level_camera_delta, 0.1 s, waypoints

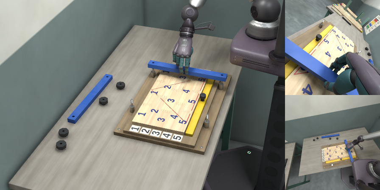R 168 1065 1660, 1 100 -3, -30 -2 -95, 28, tips 17 24 125, 22 68 127, 3 67 126, -10 40 66, -21 39 59. Base. Camera 1148, -1 59 81, 100 2 0

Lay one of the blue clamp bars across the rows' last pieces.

R500514500500500500486t501524493i499489497m500491497r500500500l500500500 B500500500
